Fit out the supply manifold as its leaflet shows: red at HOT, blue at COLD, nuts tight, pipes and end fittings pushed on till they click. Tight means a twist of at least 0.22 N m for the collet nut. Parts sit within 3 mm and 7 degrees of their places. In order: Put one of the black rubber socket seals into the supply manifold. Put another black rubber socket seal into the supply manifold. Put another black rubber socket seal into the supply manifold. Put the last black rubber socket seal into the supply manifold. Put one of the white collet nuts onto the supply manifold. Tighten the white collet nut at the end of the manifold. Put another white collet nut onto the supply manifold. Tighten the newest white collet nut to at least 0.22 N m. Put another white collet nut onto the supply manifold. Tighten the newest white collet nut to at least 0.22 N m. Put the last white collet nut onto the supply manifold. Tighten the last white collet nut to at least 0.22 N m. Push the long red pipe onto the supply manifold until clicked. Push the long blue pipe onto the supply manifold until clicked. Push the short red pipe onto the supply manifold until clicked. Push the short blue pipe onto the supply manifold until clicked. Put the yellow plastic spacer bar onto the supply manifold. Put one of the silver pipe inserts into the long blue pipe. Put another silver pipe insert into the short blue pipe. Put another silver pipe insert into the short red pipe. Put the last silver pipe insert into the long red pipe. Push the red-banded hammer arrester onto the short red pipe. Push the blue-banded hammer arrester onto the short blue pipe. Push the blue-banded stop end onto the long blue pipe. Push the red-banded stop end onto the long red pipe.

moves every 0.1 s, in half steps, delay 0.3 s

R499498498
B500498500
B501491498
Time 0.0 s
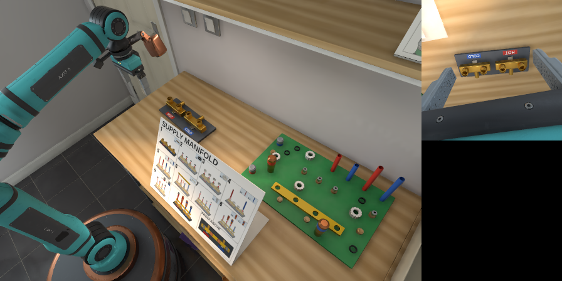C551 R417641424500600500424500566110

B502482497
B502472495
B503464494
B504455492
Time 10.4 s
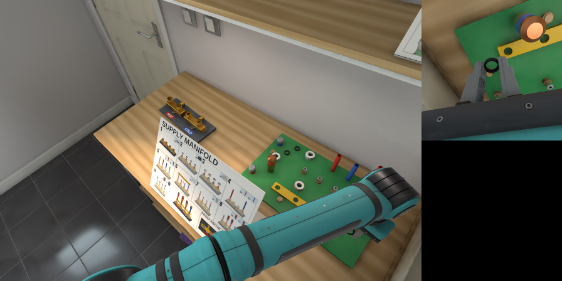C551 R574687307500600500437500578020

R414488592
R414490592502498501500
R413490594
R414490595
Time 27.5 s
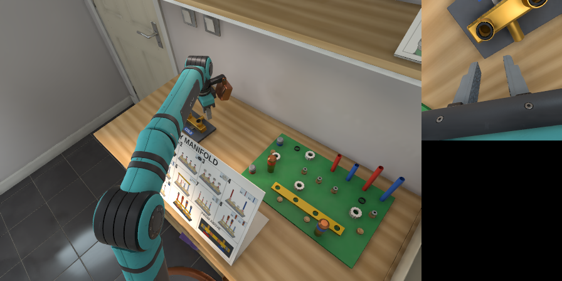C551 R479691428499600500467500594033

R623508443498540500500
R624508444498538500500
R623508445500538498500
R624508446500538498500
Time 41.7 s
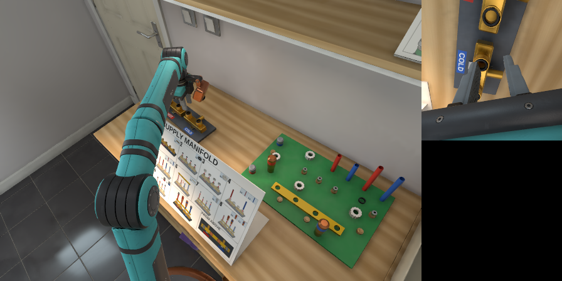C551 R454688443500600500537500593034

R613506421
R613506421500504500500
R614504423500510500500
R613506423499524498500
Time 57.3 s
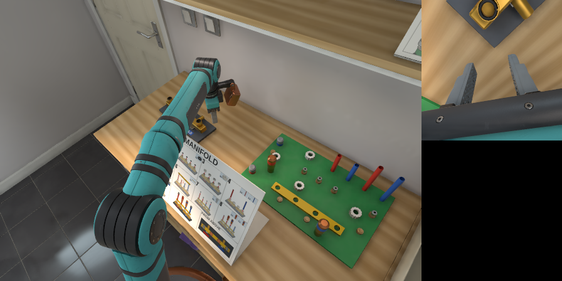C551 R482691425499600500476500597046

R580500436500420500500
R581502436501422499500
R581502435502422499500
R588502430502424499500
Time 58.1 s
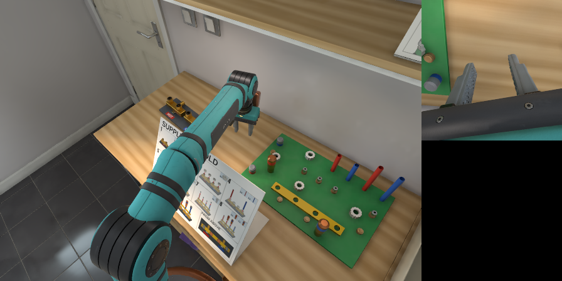C551 R511692403500600500406499535046

R588522431
R563526450
R539526470
R515516485
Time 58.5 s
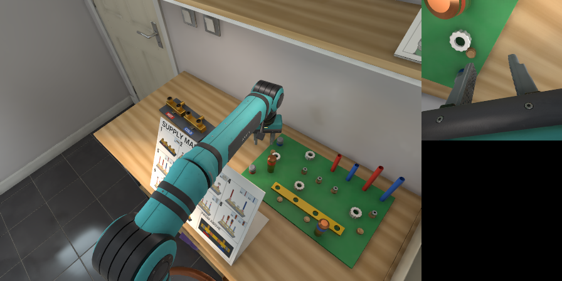C551 R531695388500600500400500505046

hold
hold
hold
hold
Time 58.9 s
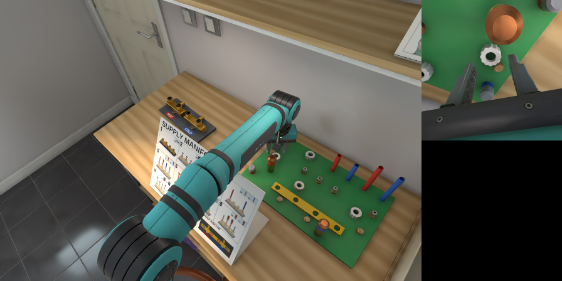C551 R538699383499600500400499505046

hold
hold
R498498500
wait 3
R500514498
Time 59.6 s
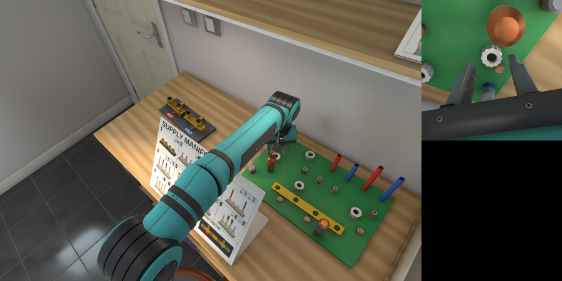C551 R538700383500600500400500505046

R500532498
R500544498
R500542498
R500530496
R500518498
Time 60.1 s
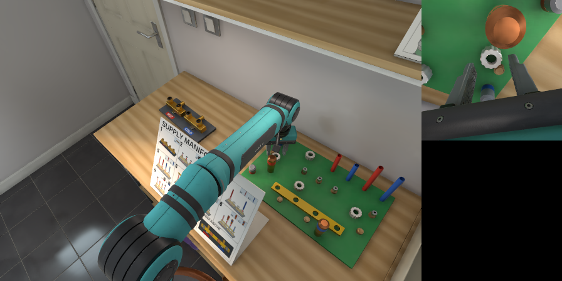C551 R538703383500600500400500505046

hold
hold
hold
R500498498500500500493
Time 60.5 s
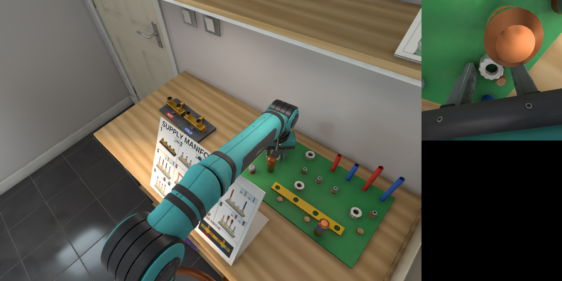C551 R538708383500600500400500505046

hold
hold
hold
R500496498500500500486
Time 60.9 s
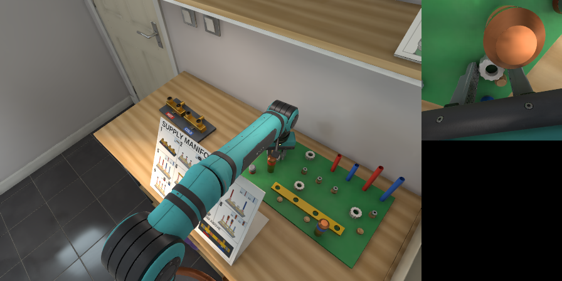C551 R538709383500600500400500505039

hold
hold
R498498498
hold
R498498498500500500490
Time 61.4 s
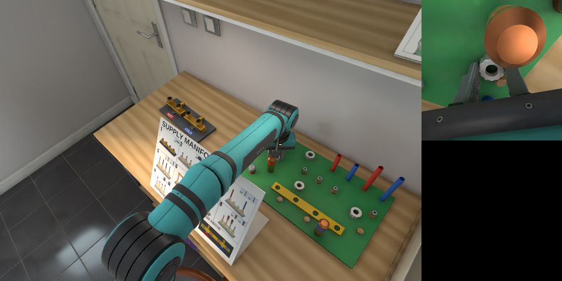C551 R538709383500600500400500505033

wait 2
R496474500500498500500
R490454502502492500500
R469438516502474500500
R449440526500454500500
R436454536500436500500
R435466535500426500500
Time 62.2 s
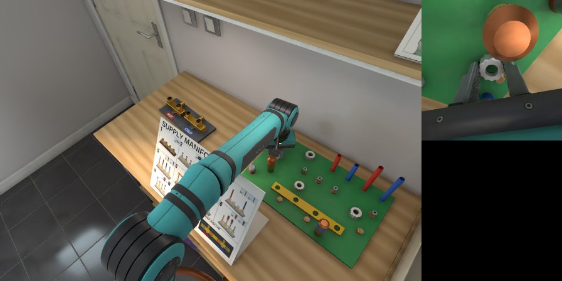C551 R538706384500600500400500504033

R437478533500422500500
R440484531500420500500
R441488532500420500500
R442488532501420503500
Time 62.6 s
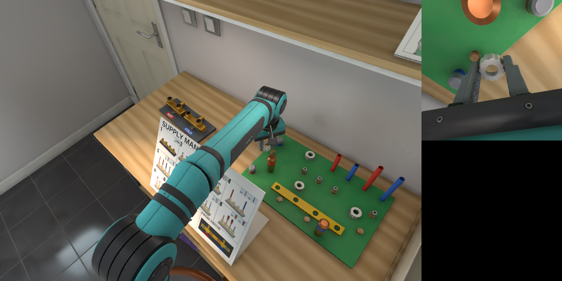C551 R528697389500600500405500470033

R441488532500420503500
R440488533501420501500
R439488533500418500500
R440488532500418500500
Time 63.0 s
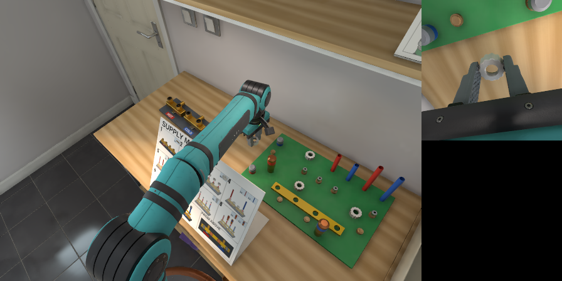C551 R517695395501600500431500428033

R441488531500420500500
R442490530500420500500
R440488530500420502500
R440488533500420502500
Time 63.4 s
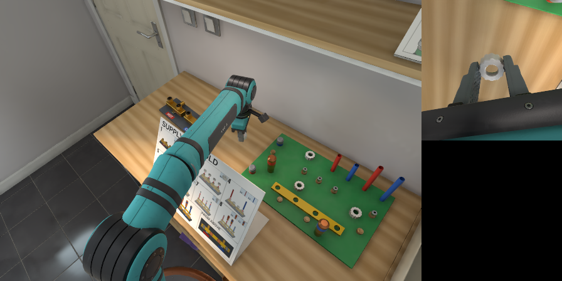C551 R505693402500600500481500402033

R440488533500420502500
R441488531500420500500
R441488531500420500500
R438488531502420501500
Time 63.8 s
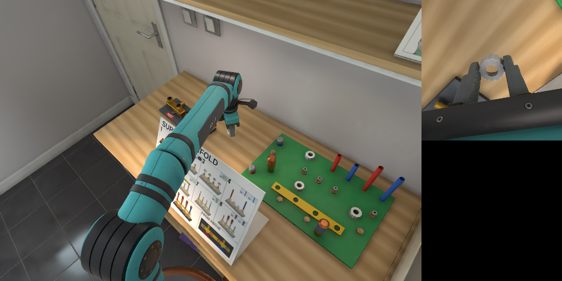C551 R496692407500600500524500403033

R430488536502420501500
R420486543500424500500
R409484551500444500500
R407484552500466500500
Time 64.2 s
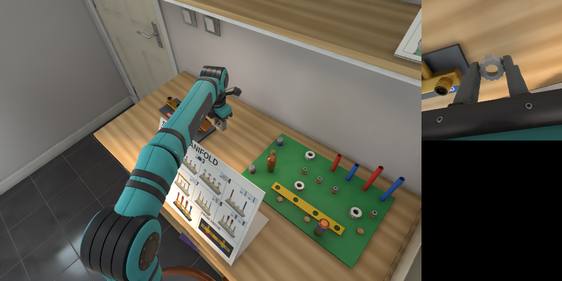C551 R486690413500600500567500426033

R423484542501484502500
R446488526
R473492513
R488496503
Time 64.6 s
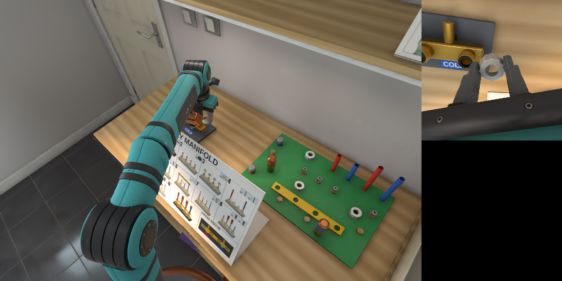C551 R471688422500600500590499456033

hold
hold
hold
hold
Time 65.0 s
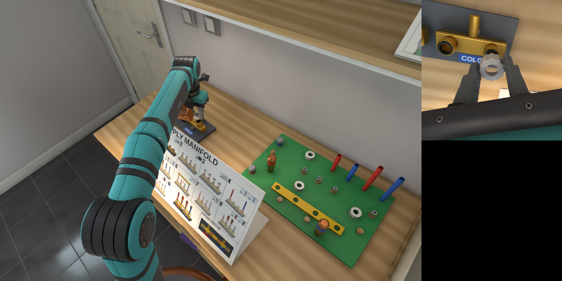C551 R463687426500600500591500459033

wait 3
R501508497
R501520497
R501526497
R501522497
R501512497
hold
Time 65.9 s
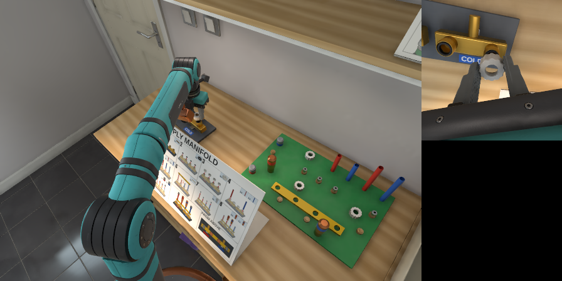C551 R464689426500600500591500459033

hold
hold
R499498498
R497498499
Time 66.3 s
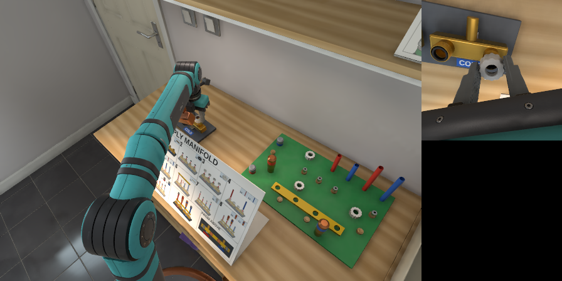C551 R464692426500600500591500459033

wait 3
R501498497
R501500497
R501504497
R501508497
R499508498
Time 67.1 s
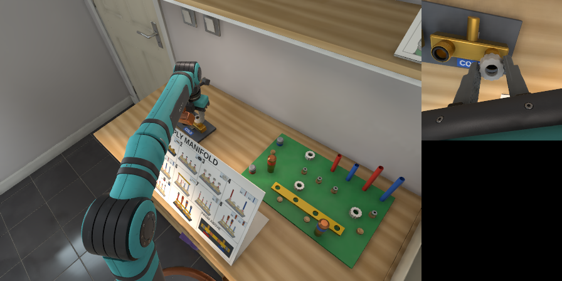C551 R464692426500600500591500459033

R499506498
R499502498
hold
hold
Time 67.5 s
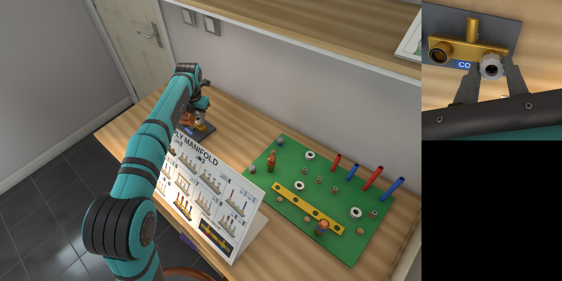C551 R464694426500600500591500459033

R499500498502544499500
R499500498502590499500
R501500497500624500500
R500500497500632500500
R500500497500632500500
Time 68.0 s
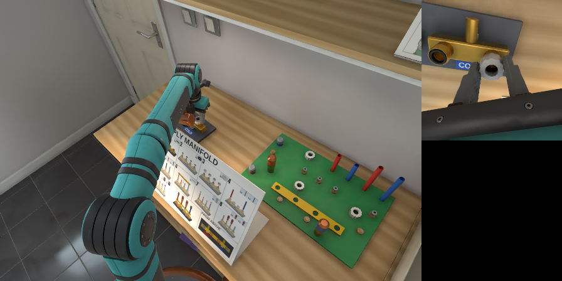C551 R464694426500600500585500447033

R499500497500634500500
R501500498500632500500
R500500498500632500500
R500500498500632500500
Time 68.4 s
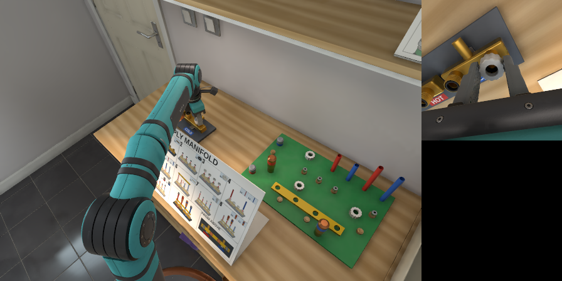C551 R464694426500600500531500405033

R499500498500634500500
R499500498500634500500
R499500498500632500500
R500500497500632500500
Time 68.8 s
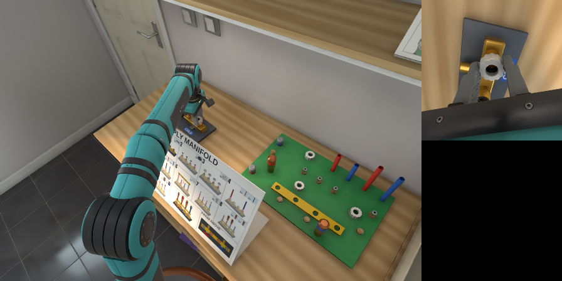C551 R464694426500600500453500412033

R501500498500632500500
R501500498500634500500
R500500498500632500500
R500500498500632500500
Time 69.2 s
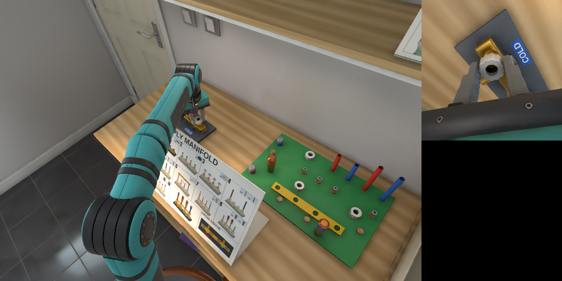C551 R464694426500600500404500473033

R499500498500632500500
R499500498500634500500
R500500497500634500500
R501500498500632500500
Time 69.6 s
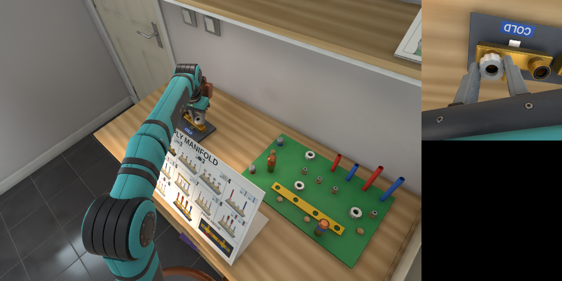C551 R464694426500600500414500551033

R501500498500632500500
R500500498500632500500
R500500498500634500500
R500500498500632500500
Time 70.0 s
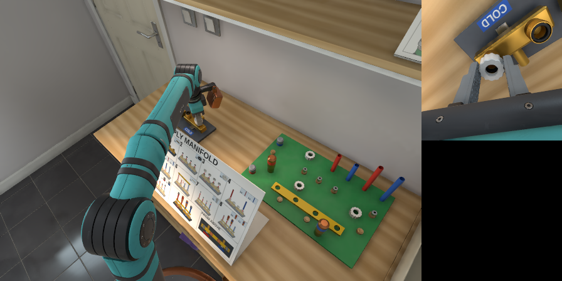C551 R464694426500600500488500599033

R501500497500632500500
R501500497500632500500
R500500497500634500500
R499500497500612500500
